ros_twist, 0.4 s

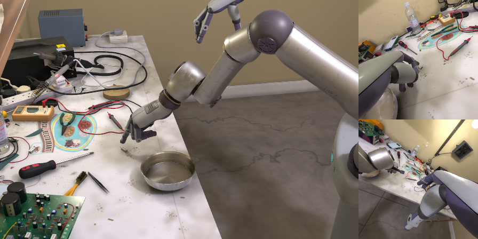R 521 0 299, 0 0 -100, 91 40 0, 106, tips 16 -12 136, 28 115 137, 5 116 138, -18 116 134. L 666 237 38, 11 -14 -98, -78 -63 0, 0, tips 32 -88 101, 29 -116 137, 6 -36 98, -11 -31 88. Camera 163 1211 730, 32 -81 -50, -93 -38 1

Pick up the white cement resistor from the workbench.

right_twist: {linear: {x: 0.000, y: 0.000, z: 0.000}, angular: {x: 0.00, y: 0.00, z: 0.00}}
right_gripper: {position: 0.106}
right_thumb: {thumb_x: 0.000, thumb_y: 0.000, thumb_z: 0.000}
right_index: {index_x: 0.000, index_y: 0.000, index_z: 0.000}
right_middle: {middle_x: 0.000, middle_y: 0.000, middle_z: 0.000}
right_ring: {ring_x: 0.000, ring_y: 0.000, ring_z: 0.000}
left_twist: {linear: {x: 0.012, y: 0.006, z: 0.003}, angular: {x: 0.03, y: 0.02, z: 0.16}}
left_gripper: {position: 0.021}
left_thumb: {thumb_x: -0.035, thumb_y: 0.155, thumb_z: 0.042}
left_index: {index_x: -0.002, index_y: 0.029, index_z: 0.003}
left_middle: {middle_x: 0.000, middle_y: 0.000, middle_z: 0.000}
left_ring: {ring_x: 0.000, ring_y: 0.000, ring_z: 0.000}
